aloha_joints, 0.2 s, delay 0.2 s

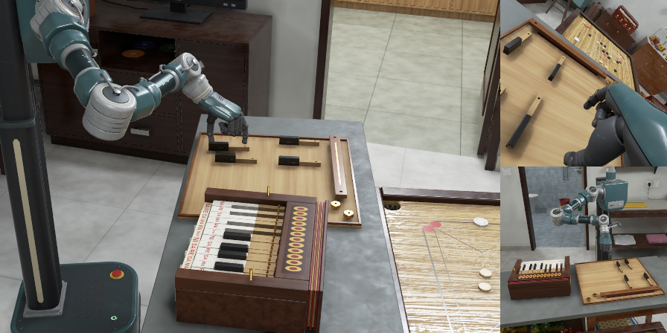R joints 49 64 -69 129 27 -81 81, 474 -208 118, 6 -2 -100, 96 -26 6, 50, tips 15 3 124, 15 91 125, 6 43 74, -10 40 66, -21 39 60. Torso joints 729. Base. Camera 310 -1855 960, 12 86 -49, 99 -12 2
[0.857, 1.113, -1.201, 2.247, 0.464, -1.409, 1.421, 0.52, 0.015, 0.003, 0.124, 0.015, 0.091, 0.125, 0.006, 0.043, 0.074, -0.010, 0.040, 0.066, -0.021, 0.039, 0.060, 0.729, 0.000, 0.000, 0.000]

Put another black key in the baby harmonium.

[0.831, 0.882, -1.293, 2.175, 0.313, -1.514, 1.490, 0.51, 0.015, 0.003, 0.124, 0.015, 0.090, 0.125, 0.006, 0.044, 0.074, -0.010, 0.040, 0.066, -0.021, 0.039, 0.060, 0.729, 0.000, 0.000, 0.000]
